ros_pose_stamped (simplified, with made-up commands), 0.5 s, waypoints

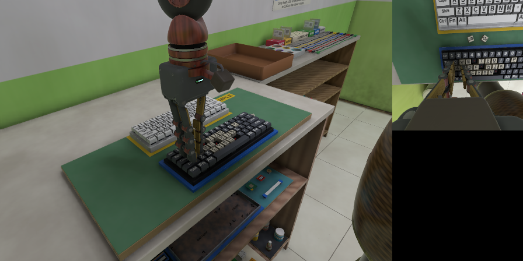R 384 401 70, 0 0 -100, 17 -99 0, 17. Camera 45 595 364, 72 -43 -54, -53 -85 -3
pose: {position: {x: 0.3838, y: 0.4010, z: 0.0705}, orientation: {x: -0.996, y: -0.086, z: 0.001, w: 0.001}}
gripper: {position: 0.0171}

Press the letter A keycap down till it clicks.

pose: {position: {x: 0.3839, y: 0.4010, z: 0.0725}, orientation: {x: -0.996, y: -0.087, z: 0.002, w: 0.002}}
gripper: {position: 0.0001}
